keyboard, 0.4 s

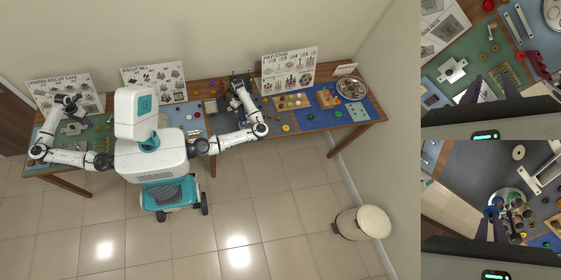R 191 1223 782, 21 95 -22, 72 0 69, 14. L -811 1213 730, 0 100 0, 96 0 -28, 52. Base. Camera 2175, -1 89 45, 100 2 0

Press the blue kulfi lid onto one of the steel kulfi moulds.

R> d2 f9 x13
